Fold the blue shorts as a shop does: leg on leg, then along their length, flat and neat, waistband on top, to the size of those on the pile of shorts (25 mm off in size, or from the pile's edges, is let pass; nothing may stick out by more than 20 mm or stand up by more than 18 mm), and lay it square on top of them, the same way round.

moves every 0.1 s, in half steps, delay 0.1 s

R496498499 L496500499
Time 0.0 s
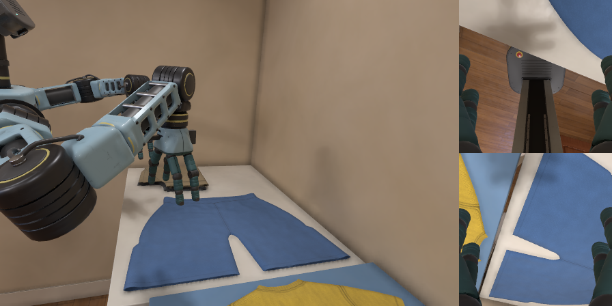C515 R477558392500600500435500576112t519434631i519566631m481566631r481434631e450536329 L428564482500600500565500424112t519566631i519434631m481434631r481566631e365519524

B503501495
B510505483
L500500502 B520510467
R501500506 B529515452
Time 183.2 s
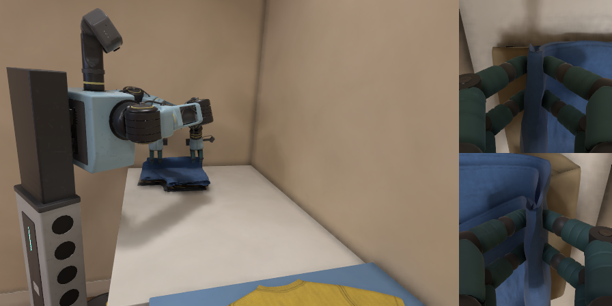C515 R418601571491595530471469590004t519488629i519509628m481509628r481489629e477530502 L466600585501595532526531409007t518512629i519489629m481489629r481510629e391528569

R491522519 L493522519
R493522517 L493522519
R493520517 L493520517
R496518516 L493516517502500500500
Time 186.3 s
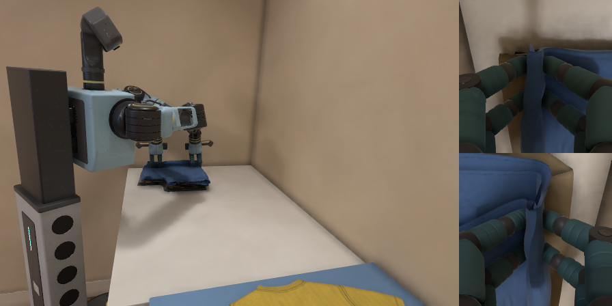C515 R417607577491595531471468590004t519488629i519509628m481509628r481489629e471535505 L464607591501594533526532409007t518511629i519488630m481489629r481510629e392528569

R495502507 L495500507496500497500
R495502507496500499500 L495502509496500497500
R495502509 L495502509496500497500
R495502509496500499500 L492502511496500499500
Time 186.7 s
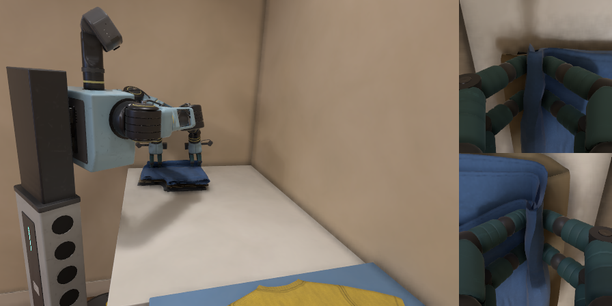C515 R416608578491596528471470591004t519488629i519509628m481509628r481489629e468536506 L463607593502595531527529408007t518512629i519488630m481489629r481510629e391528570

R494502511496500499500 L492502511496500499500
R493502509496500499500 L492502511496500499500m500510496
R495502509496500497500 L493502509496500497500
R495502509 L495502509496500497500
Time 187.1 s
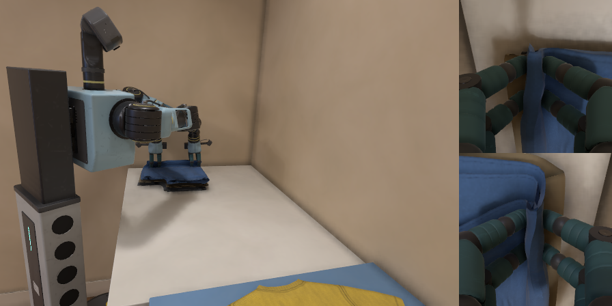C515 R415608580492596525471473592004t519488629i519509628m481509629r481489629e464537507 L462607595502596528527527407007t518512629i519488630m481489629r481510629e389529571

R495502509496500499500 L495502509496502499500
R495502509 L495502509496502499500
R495502507498500500500 L495500507
R495500505 L495500505498500498500
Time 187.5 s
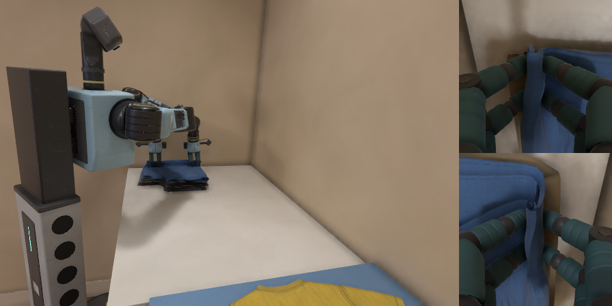C515 R414608582493597523470476593004t519488629i519509628m481509629r481488629e460538508 L462608597503597525526524406007t518512629i519488630m481489629r481510629e388530572

hold
R498500500500500500500
R500500500 L500500500500500500500
hold
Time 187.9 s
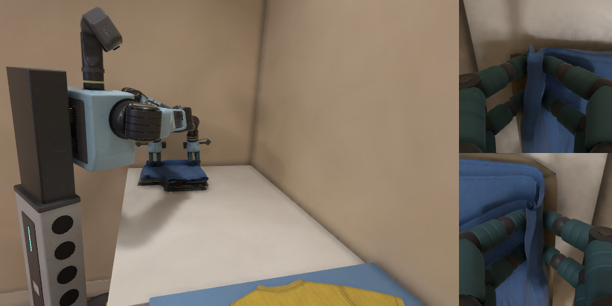C515 R414609583493597522470477593004t519488629i519509628m481509629r481488629e458539508 L461608598504597524527523406007t518512629i519488630m481489629r481510629e387530572

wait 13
Rt500520490i500473483m500471482r500531481 Lt500492497i500514494m500512495r500488495
R498498500t500524487i500468477m500466476r500536475 L498498500t500490496i500516492m500515493r500485493
Rt500522488i500470480m500469479r500533478 Lt500491497i500514494m500512495r500488495
R498498502t500520489i500472481m500470480r500532479 L498498502t500492497i500513494m500511495r500489495
R498498502502498500500t500515493i500478488m500478487r500525486 Lt500495499i500509497m500507497r500493497
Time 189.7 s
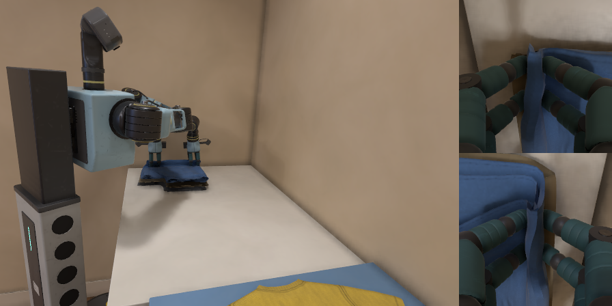C515 R414609583493597522470477593004t519489629i519509628m481509628r481489629e458539508 L461608598504597524527522406006t518511629i519489630m481489629r481510629e387530572

Rt500503500i500495499m500495498r500508497 L498496502t500502501i500500499m500499500r500502501
R498498500t500494502i500508503m500508502r500495501 Lt500506502i500494501m500493502r500508502
R498496500502500500500t500490503i500513503m500512503r500490502 L498496500502500500500t500509501i500491501m500490502r500511502
R498496500t500490502i500513502m500512502r500489502 L500498500t500510500i500490501m500490501r500511501
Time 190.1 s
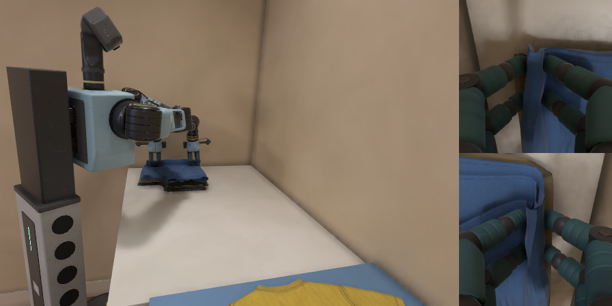C515 R413608584493597522470477592008t519487630i519511629m481512629r481487630e458539508 L461608599504597524527522406011t518514631i519486630m481487630r481513630e387530572

R498496500t500490501i500511501m500511501r500489501 L500498500t500507500m500492501r500510501
R500498500t500491500i500505500m500506500r500490500 L500496500t500504500m500495500r500510500
R500498500502500500500t500491500i500504500m500504500r500490500 L498496500t500504500i500495500m500495500r500511500
R500498500t500493499r500492500 Lm500497500r500509500
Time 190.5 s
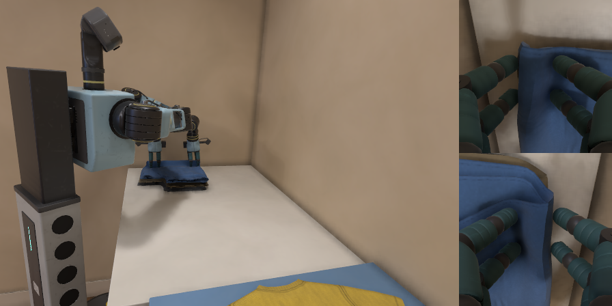C515 R413608584493597523470476592033t519475632i519524631m481524631r481476631e457539508 L461608599504597525527523406030t518523631i519477631m481477631r481524631e387530572

Rt500492499i500504500m500504500r500491500 L498498500t500505500i500495500m500496500r500509500
R500496498
R500496498t500494500i500505500m500505500r500492500 L500496500502500502500t500505500i500495500m500495500r500508500
R500496500502500500500t500496500 Lr500506500e509494493
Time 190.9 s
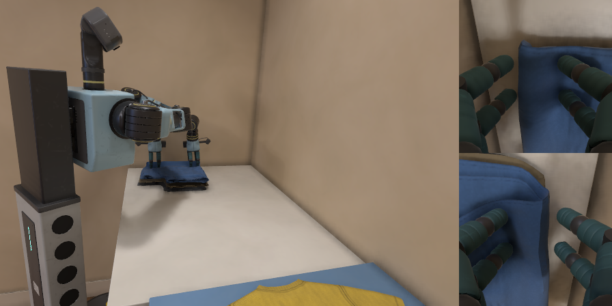C515 R413608585493597523470475592044t519467631i519527631m481527631r481468631e457539508 L460607600504597525527523406039t518528631i519472631m481473631r481532631e387530572

R500498500t500495500i500506500m500505500r500492500 L500496500t500505500i500494500m500494500r500507500
R500498500m500504500 Li500496500
Rt500494500i500506500m500506500r500493499 L498498500t500505500i500495500m500494500r500507500
R500498500t500496500 L498498500i500496500
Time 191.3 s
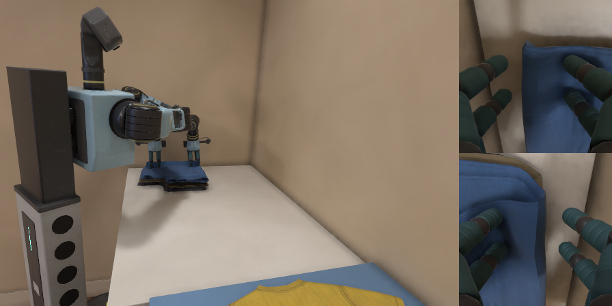C515 R413607585493597524470475592054t519462631i519532631m481532631r481462631e457539508 L460607600503597525526524407049t518533631i519467631m481467631r481537631e388529572

R500498500502500500500 Lr500504500
Rt500499500i500498499m500498499r500499500 Lr500502500
Rt500507500i500489498m500489498r500510500 Lr500501500
Rt500514499i500480496m500479496r500521498 Lr500500501
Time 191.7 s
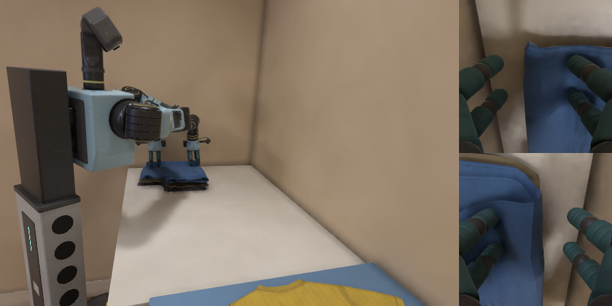C515 R413607586492597524470474592060t519459631i519536631m481536631r481459630e456539508 L460607600503597525526524407056t518536631i519464631m481464631r481540631e388529572

Rt500519498i500474494m500474494r500528496 Lr500499500
Rt500513498i500483496m500483496r500519497 Lr500499500
Rt500508499i500492499m500492499r500509499 Lr500499500
Ri500499502m500499502 Lr500499500
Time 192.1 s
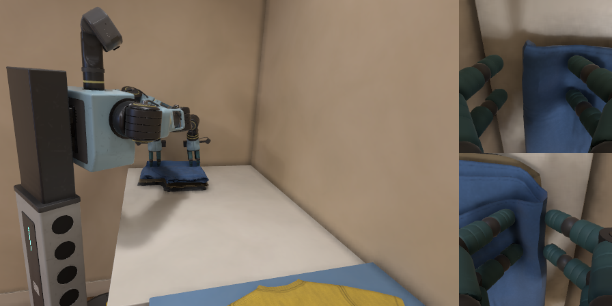C515 R413607586492597525470474592020t519477629i519513627m481513627r481482628e457539508 L460607600503597525526524407056t518536631i519464631m481464631r481539631e388529572

Rt500502501i500502503m500502503r500498502 Lr500499500
Rt500500501i500502502m500502502 Lr500499500
Ri500502502m500502502r500497502 Lr500499500
Rt500500501 Lr500499500
R501496496t500499501i500502501m500502501r500498501 L500496498t500501500
R501490496t500495501i500507501m500508501r500494501 L501490496
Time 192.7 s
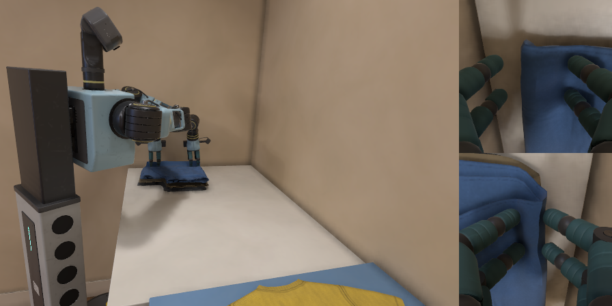C515 R413607586492597525470474592019t519479630i519515630m481514630r481481630e457539508 L460607600503597525526524407056t518536631i519464631m481464631r481537631e388529572

R501484494t500488501i500517501m500517501r500486501 L501484494
R501478492t500485501i500521501m500521501r500483501 L501480494e501484496
R501476492502500500500 L501478492e505480495
R501474490t500494500 L501476492502500498500e503478496
